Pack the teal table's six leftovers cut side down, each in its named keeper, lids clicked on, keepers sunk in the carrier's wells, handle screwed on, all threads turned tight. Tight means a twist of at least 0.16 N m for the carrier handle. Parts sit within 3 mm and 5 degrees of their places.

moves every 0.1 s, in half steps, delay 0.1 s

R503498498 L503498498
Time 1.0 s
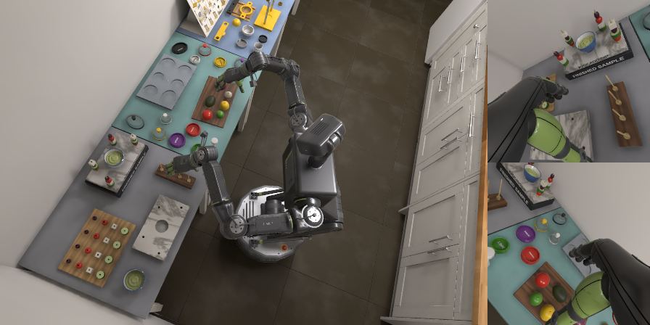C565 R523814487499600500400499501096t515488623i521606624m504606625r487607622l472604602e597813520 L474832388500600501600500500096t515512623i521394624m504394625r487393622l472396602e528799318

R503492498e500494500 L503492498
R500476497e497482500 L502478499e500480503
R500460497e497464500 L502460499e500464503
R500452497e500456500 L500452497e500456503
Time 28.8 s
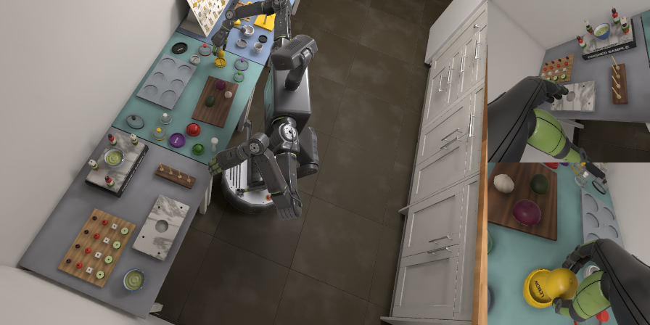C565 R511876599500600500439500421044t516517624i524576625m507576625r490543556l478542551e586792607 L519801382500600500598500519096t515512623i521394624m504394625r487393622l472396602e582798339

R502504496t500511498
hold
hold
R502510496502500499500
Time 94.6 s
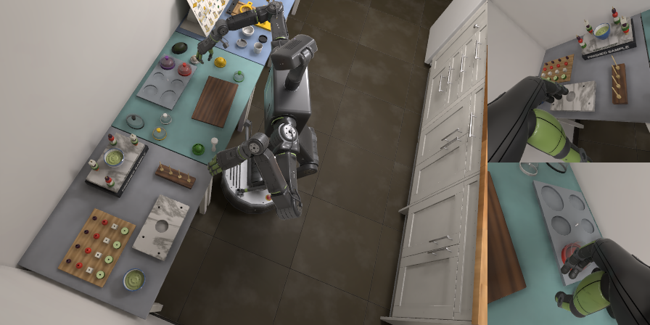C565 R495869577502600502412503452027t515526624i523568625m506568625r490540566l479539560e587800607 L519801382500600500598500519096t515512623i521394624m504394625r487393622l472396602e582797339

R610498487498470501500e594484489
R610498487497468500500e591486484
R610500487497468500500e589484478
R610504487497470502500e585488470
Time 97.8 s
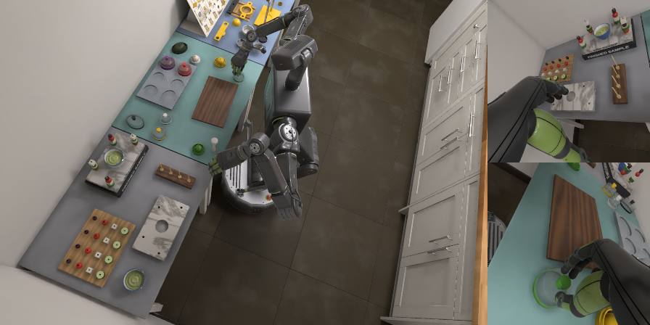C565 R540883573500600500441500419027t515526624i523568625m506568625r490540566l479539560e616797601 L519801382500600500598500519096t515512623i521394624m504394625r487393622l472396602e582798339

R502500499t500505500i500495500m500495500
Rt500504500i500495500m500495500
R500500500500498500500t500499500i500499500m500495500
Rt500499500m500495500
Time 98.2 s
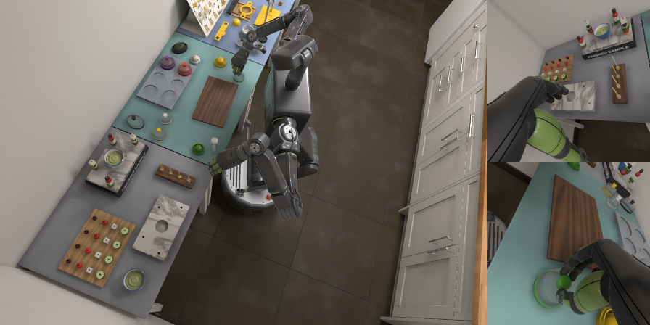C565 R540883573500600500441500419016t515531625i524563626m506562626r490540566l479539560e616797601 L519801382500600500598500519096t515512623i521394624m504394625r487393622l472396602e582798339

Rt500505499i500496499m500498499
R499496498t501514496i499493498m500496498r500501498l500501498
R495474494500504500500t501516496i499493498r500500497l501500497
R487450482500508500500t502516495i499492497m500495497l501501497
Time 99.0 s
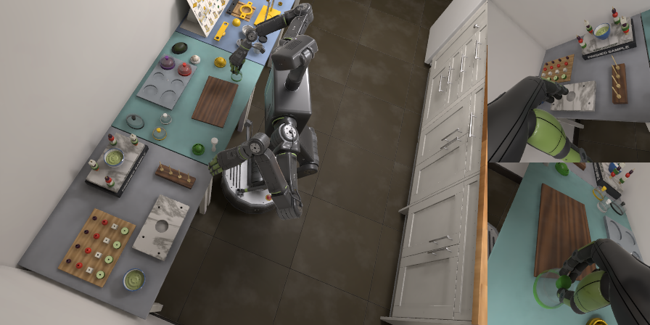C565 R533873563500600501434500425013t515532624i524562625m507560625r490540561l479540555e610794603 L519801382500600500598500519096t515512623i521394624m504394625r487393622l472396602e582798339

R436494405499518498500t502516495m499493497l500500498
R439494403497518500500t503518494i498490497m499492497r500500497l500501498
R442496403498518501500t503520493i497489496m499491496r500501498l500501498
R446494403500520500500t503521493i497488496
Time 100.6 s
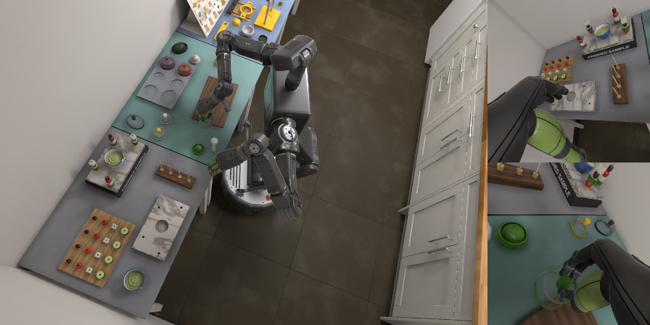C565 R492869474500600501405500470012t515533624i524562626m506559625r490542556l478542551e512820556 L518801382500600500598500519096t515512623i521394624m504394625r487393622l472396602e582797339

R479494393500518503500e467506374
R483496395500518503500e477502377
R488504414500512503500e490504400
R491512439498508501500
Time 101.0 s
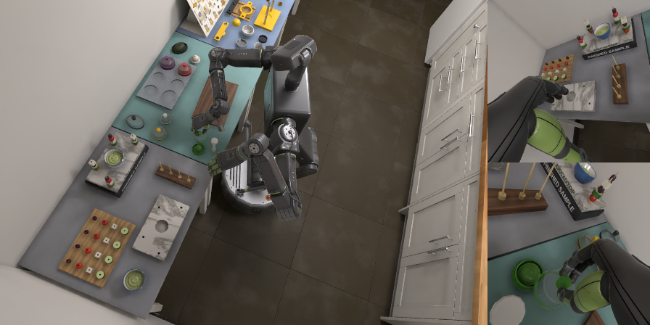C565 R488868451500600501402500482012t515533624i524562626m506559625r490542556l478542551e507821531 L518801382500600500598500519096t515512623i521394624m504394625r487393622l472396602e581798339

R495508471
R500502493
R502498503500500500500
hold
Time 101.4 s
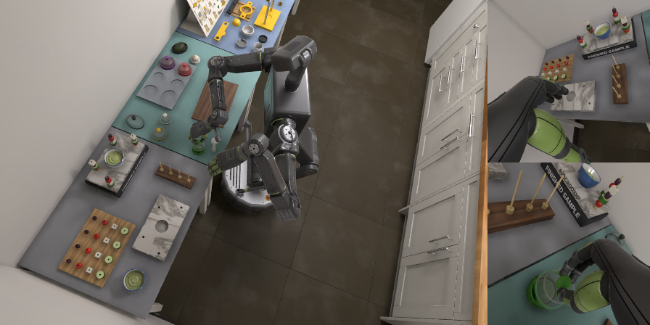C565 R487870445500600500401500485012t515533624i524562626m506559625r490542556l478542551e508822527 L518801382500600500598500519096t515512623i521394624m504394625r487393622l472396602e581797339

hold
hold
hold
hold
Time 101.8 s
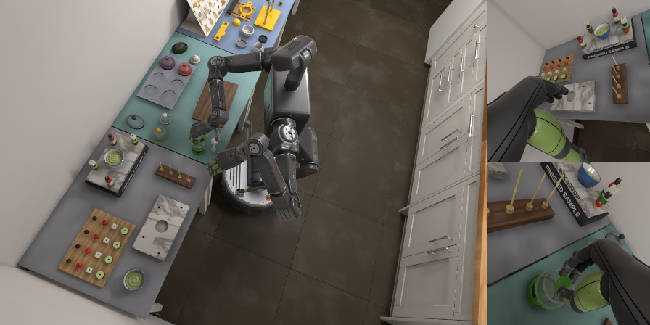C565 R487870445500600501401500485012t515533624i524562626m506559625r490542556l478542551e508822526 L518801382500600500598500519096t515512623i521394624m504394625r487393622l472396602e581797339

R505496504
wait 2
R501498502
hold
R500504503496500501500t504520493i498486495m500493497r500501500
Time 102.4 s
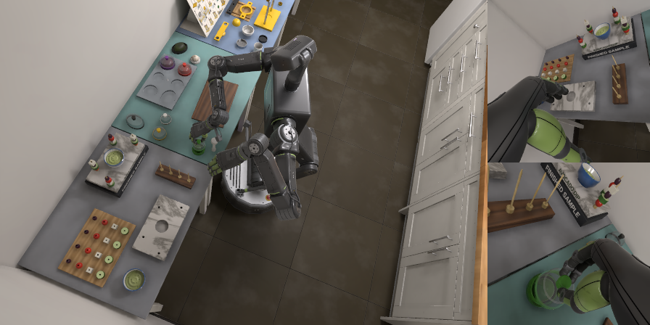C565 R487870445500600501401500485012t515533624i524562626m506559625r490542556l478542551e508822527 L518801382500600500598500519096t515512623i521394624m504394625r487393622l472396602e581797339

R498512504488500501500
R498520504487500502500
R499530506
R502532503
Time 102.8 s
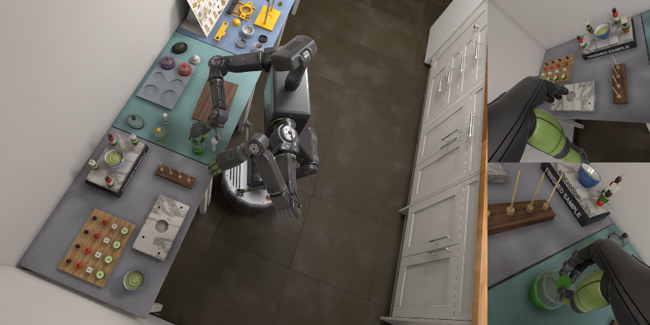C565 R486874445499600494401498485012t515533624i525562626m506559625r490543556l478542551e509826530 L518801382500600500598500519096t515512623i521394624m504394625r487393622l472396602e581797339

R501526502
R503518500
R501516502
R502518503
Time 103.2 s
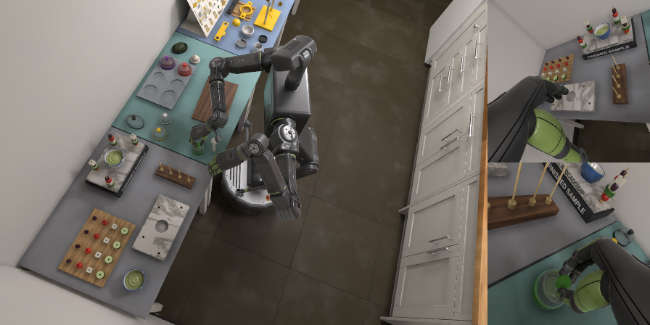C565 R486879445498600494401498485012t515533624i524561626m506559625r490543556l478542551e510829530 L518801382500600500598500519096t515512623i521394624m504394625r487393622l472396602e581797339

R502524503e503506498
R502530503e503506498
R502536503t502521492i497489496m500492496
R501538504
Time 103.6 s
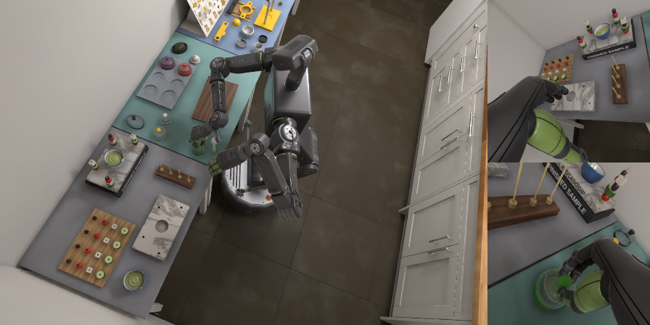C565 R486880445498600493401497485012t515532624i524561625m506558624r490543556l478542551e510829530 L519801382500600500598500519096t515512623i521394624m504394625r487393622l472396602e582797339

hold
R501536504
hold
hold
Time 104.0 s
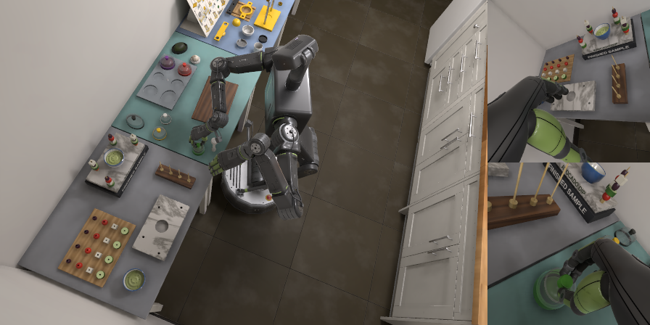C565 R486880445498600493401497484012t514532623i524562625m506558624r490543556l478542551e510829530 L519801382500600500598500519096t515512623i521394624m504394625r487393622l472396602e582797339

R498512511
R496486521
R485462546
R475442574503500500500t502517495i499489497m500493497e492460566
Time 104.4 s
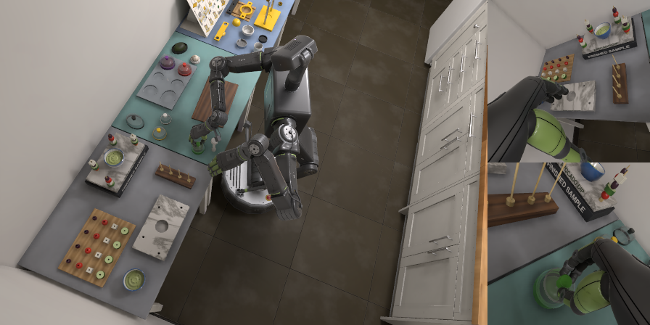C565 R485877449499600494401498485012t515533623i524562625m506559624r490543556l478542551e510827534 L518802381500600500598500519096t515512623i521394624m504394625r487393622l472396602e582797339

R473448593t502514496i499491497m500494498e499458581
R471464597t502515496e511472587
R468478600t502518494i497490497m499493497e520478590
R466486601502500499500t502520493i497489497m499492496e526480588
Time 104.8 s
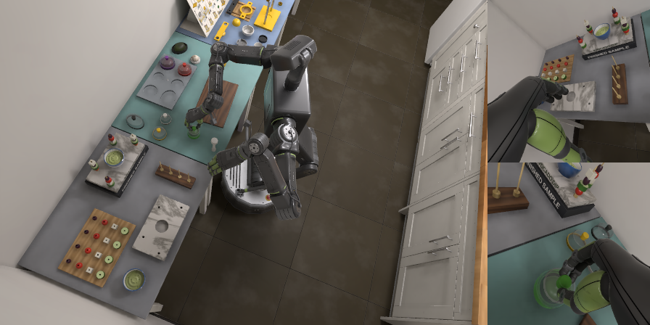C565 R478869469499600495401498485013t515532624i524562625m506559625r490543556l478542551e511820553 L518801382500600500598500519096t515512623i521394624m504394625r487393622l472396602e581797339

R466490601t503521493m499491496e531478584
R466490601503500500500i498488496
R466490601i498487496
R468490600
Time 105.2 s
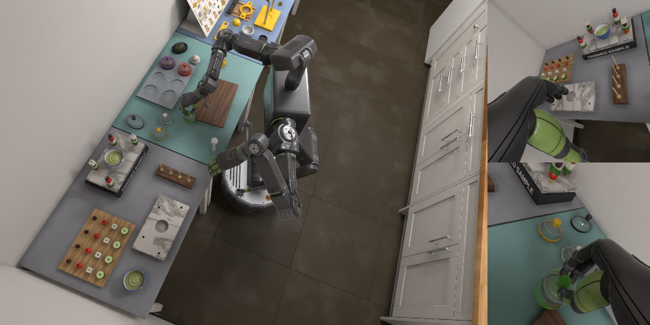C565 R470867491499600497401499484012t515533624i524562626m506559625r490543556l478542551e519816571 L518801382500600500598500519096t515512623i521394624m504394625r487393622l472396602e582797339

R467490603
R466490601503500500500e542480556
R464490602e540474550
R466490601
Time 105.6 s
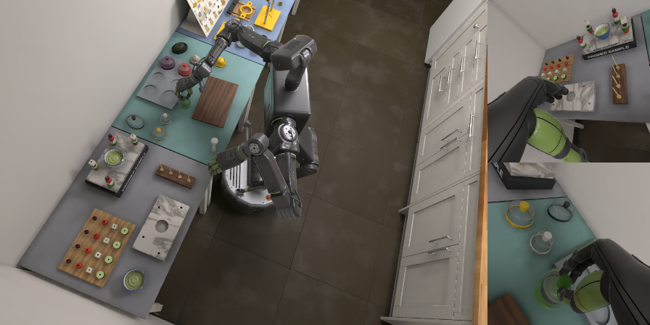C565 R462866513499600498401499484012t515533624i524562626m506559625r490543556l478542551e528812583 L518801382500600500598500519096t515512623i521394624m504394625r487393622l472396602e582798339

R467492603
R464490602
R464492602503500500500
R466494598
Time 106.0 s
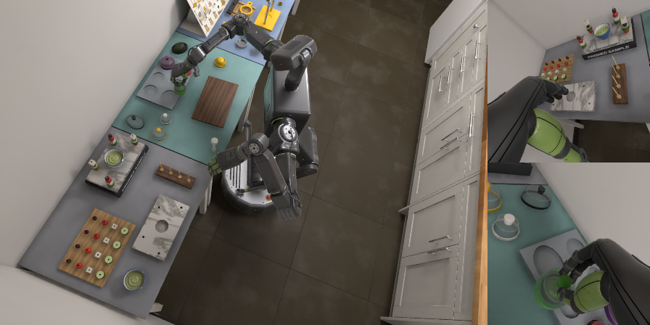C565 R454864535500600499401500484012t515533624i524562626m506559625r490543556l478542551e536810591 L518801382500600500598500519096t515512623i521394624m504394625r487393622l472396602e582798339

R473502581
R482506559501502502500
R493504530
R500500510
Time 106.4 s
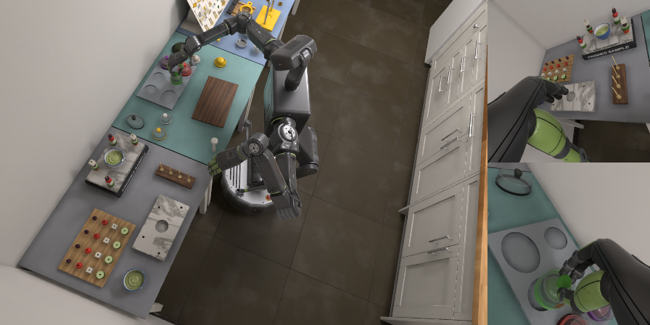C565 R450866548500600500401500485012t515533624i524562626m506559625r490543556l478542551e539810593 L518801382500600500598500519096t515512623i521394624m504394625r487393622l472396602e582798339

hold
hold
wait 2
R502498499
R502498496
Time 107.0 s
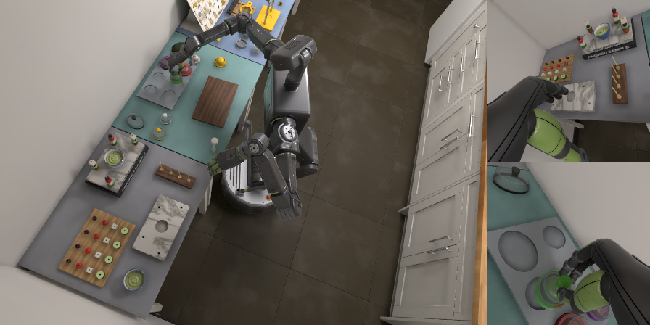C565 R450866548500600500401500485012t515533624i524562626m506559625r490543556l478542551e539810593 L518801382500600500598500519096t515512623i521394624m504394625r487393622l472396602e582798339

hold
hold
hold
hold
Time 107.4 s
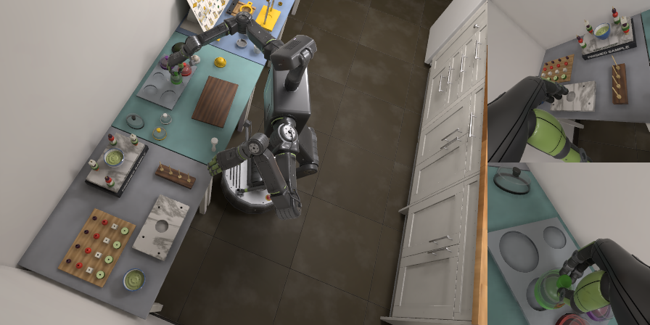C565 R450866548500600500401500485012t515533624i524562626m506559625r490543556l478542551e539810593 L518801382500600500598500519096t515512623i521394624m504394625r487393622l472396602e582798339

Rt502520493
R501500504496500498500
R500506507488500497500
R500510510482500496500
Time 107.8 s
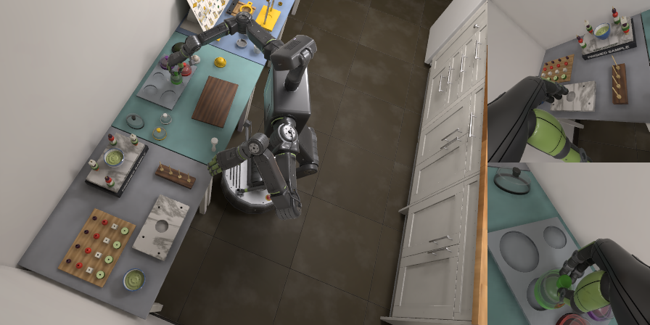C565 R450867548501600496401500485012t514533624i524562626m506559625r490543556l478542551e539810593 L518801382500600500598500519096t515512623i521394624m504394625r487393622l472396602e582798339

R500510513482500496500e505500504
R500518510486500498500
R502536506
R503544500
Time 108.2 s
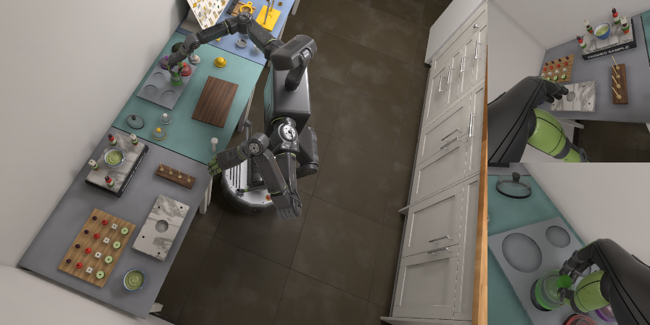C565 R449872550503599486401501484012t514533624i524562626m506559625r490543556l478542551e540812593 L518801382500600500598500519096t515512623i521394624m504394625r487393622l472396602e582798339

R502534499500500500500
R503520500
hold
hold
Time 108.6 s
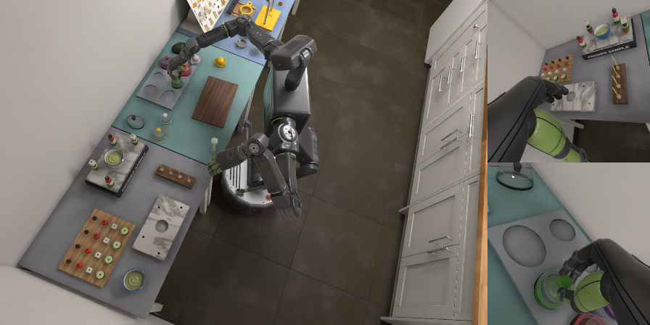C565 R449877549503599486401501484012t514533624i524562626m506559625r490543556l478542551e540814593 L518801382500600500598500519096t515512623i521394624m504394625r487393622l472396602e582798339

hold
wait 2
R501496502
hold
hold
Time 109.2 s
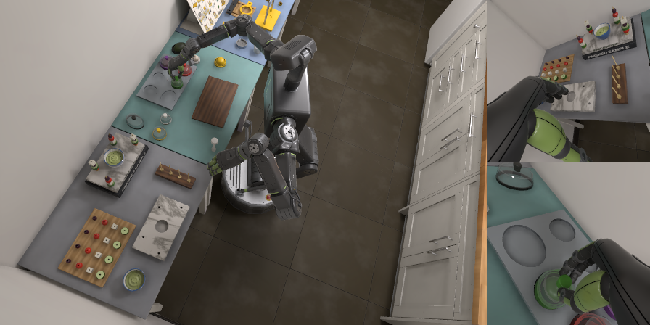C565 R450877550503599486401501484012t514533624i524562626m506559625r490543556l478542551e540814593 L518801382500600500598500519096t515512623i521394624m504394625r487393622l472396602e582798339

hold
R501498502500498500500t501510497i499493498m500496498
R501496502t499500500i500499500m500499500
Rt500498500i500502500m500502500
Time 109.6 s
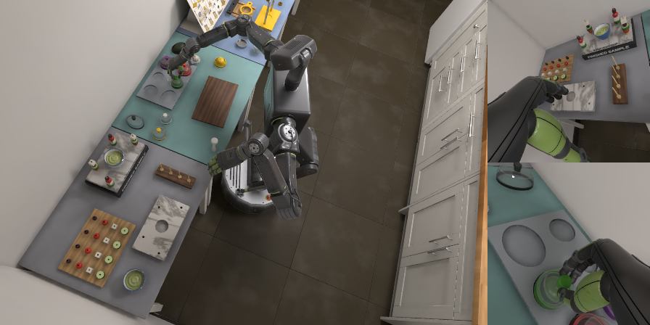C565 R449877550504599486401501484013t514532624i524562626m506559625r490543556l478542551e540814593 L518801382500600500598500519096t515512623i521394624m504394625r487393622l472396602e582798339

Rt500496500i500505500m500504500
Rt500494500i500507500m500508500r500499502l500499501
R501494502t501495500i499506499m500508500r500500504l500498505
R502480499t501497500i499502499m501505500r500499504l500499504
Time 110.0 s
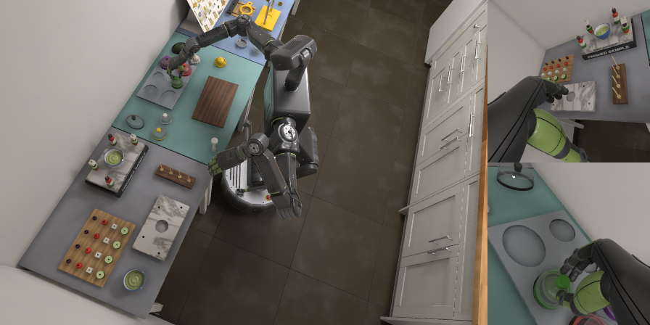C565 R449877550504599486401501483026t514526624i524569626m506566625r490542558l478541552e540814593 L518801382500600500598500519096t515512623i521394624m504394625r487393622l472396602e582798339

R499466488r500497504l501498504
R493466458i500498500r500497504l501499504
R489476426503498500500r500498504l501499504
R483488405506500501500r500500502e451496462
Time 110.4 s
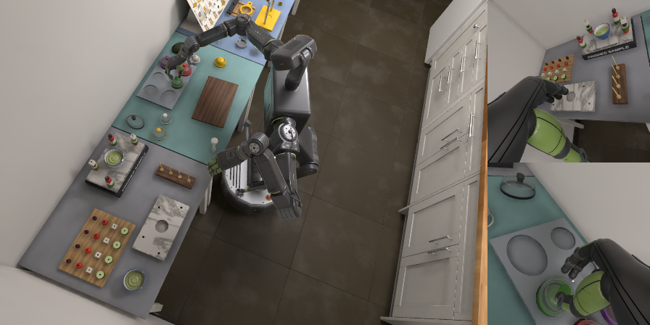C565 R448871542503599487401501483027t515525624i524568625m507568625r490539563l479539558e536813590 L518801382500600500598500519096t515512623i521394624m504394625r487393622l472396602e582798339

R482494396506500501500r500500502l500500502
R482498393506500501500
R482498393506500501500r500500502
R482498393504500502500r500501501
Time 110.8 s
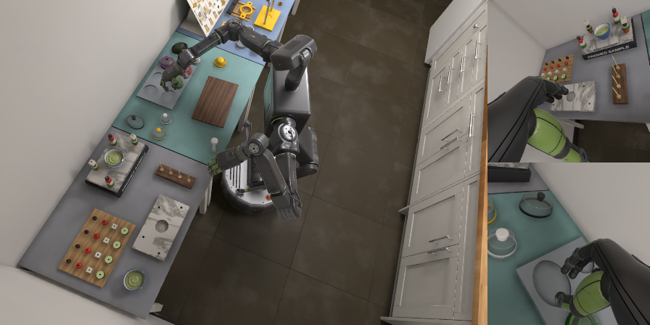C565 R443871519503600491401501484027t515525624i524568625m507568625r490539565l479539559e524814578 L518801382500600500598500519096t515512623i521394624m504394625r487393622l472396602e582797339

R483500395505500504500e447504427
R482502396507500502500e448500419
R480500394e454502412
R480500394504500502500e459504406
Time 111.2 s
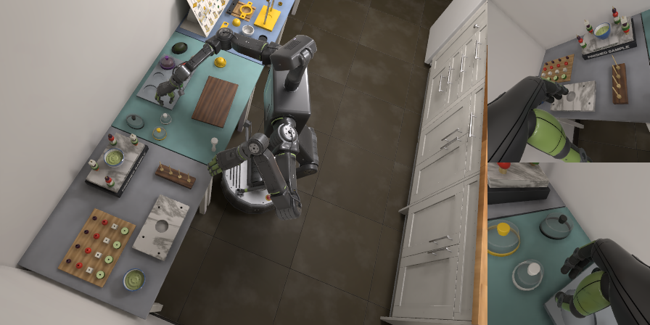C565 R439871496502600495401501484027t515525624i524568625m507568625r490540566l479539560e513815561 L518801382500600500598500519096t515512623i521394624m504394625r487393622l472396602e582797339

R482500396505500504500e464502402
R483502398505500504500e469502396
R482504400504500502500e476500392
R484508419504500502500e486506402
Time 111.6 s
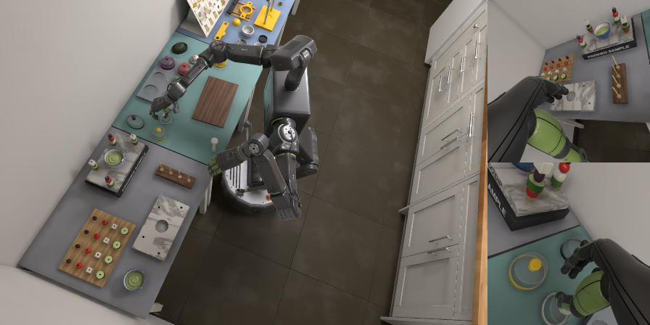C565 R435872473501600499401501484027t515525624i524568625m507568625r490540566l479539560e507815539 L518801382500600500598500519096t515512623i521394624m504394625r487393622l472396602e582798339

R489512443e496510428
R497506472
R502502493
hold
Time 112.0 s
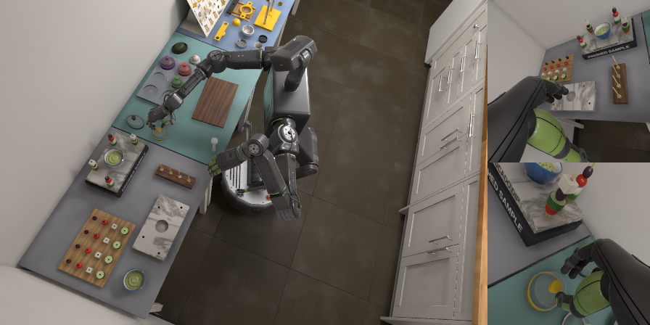C565 R433874465500600500401500484027t515525624i524568625m507568625r490540566l479539560e506816529 L518801382500600500598500519096t515512623i521394624m504394625r487393622l472396602e581797339

hold
R501504502
R500514500
R501526502
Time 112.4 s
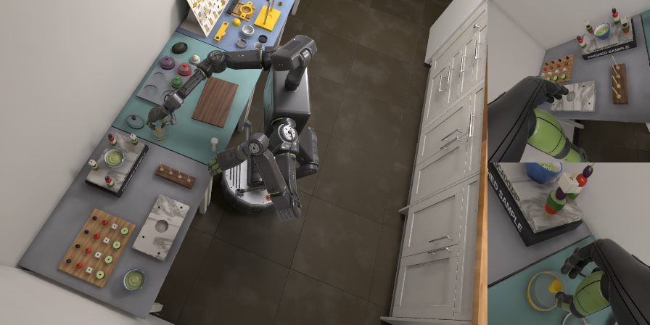C565 R433876465500600500401500484027t515525624i524568625m507568625r490540566l479539560e506817529 L518801382500600500598500519096t515512623i521394624m504394625r487393622l472396602e581798339

R502530503
R502526503
R501518502
R502510503
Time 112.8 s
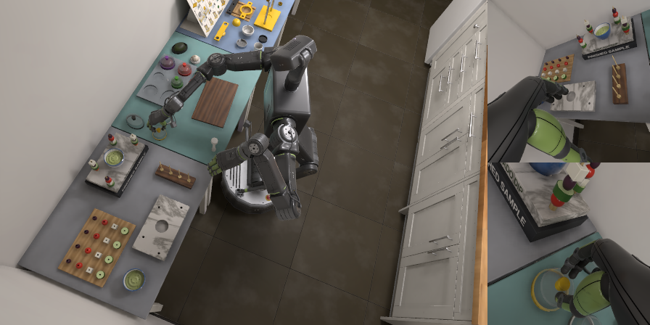C565 R433882465500600500401500484027t515525624i524568625m507568625r490540566l479539560e507820528 L518801382500600500598500519096t515512623i521394624m504394625r487393622l472396602e581798339

hold
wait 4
R502496503
hold
hold
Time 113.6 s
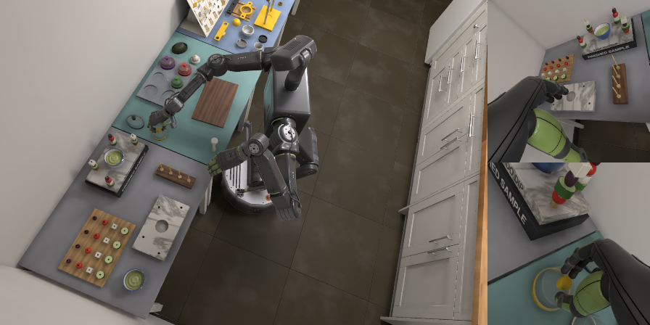C565 R433882465500600500401500484027t515525624i524568625m507568625r490540566l479539560e507820528 L518801382500600500598500519096t515512623i521394624m504394625r487393622l472396602e581798339

hold
Rt500505500i500495500m500496500
R501498502
Ri500495500m500496500
R503498500t500504500i500495500m500496500
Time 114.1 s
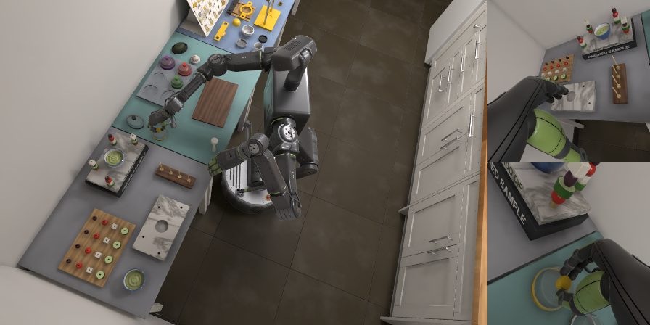C565 R433882465500600500401500484019t515529624i524563625m507564625r490540566l479539560e507820528 L518801382500600500598500519096t515512623i521394624m504394625r487393622l472396602e581798339

Rt500499500i500495500m500496500
Ri500500499m500496500
Ri500501499m500495500
hold
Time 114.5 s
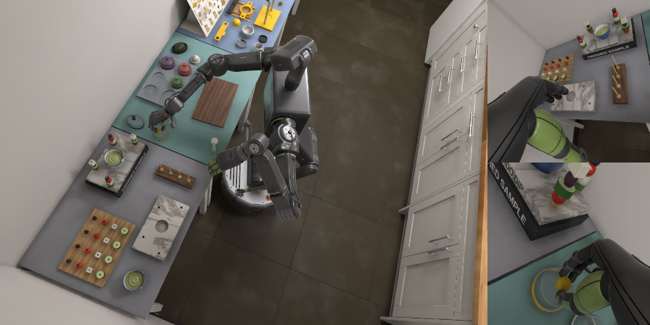C565 R433882465500600500401500484018t515528625i524562625m507560625r490540566l479539560e507820528 L518801382500600500598500519096t515512623i521394624m504394625r487393622l472396602e581798339

Rt500504499i500499500m500499500
R501494502t501510498i499496500m500498499r500500498l500500498
R501472502t501512497i499495499m499497498r500500497l501500497
R504446505i499495499m499496498
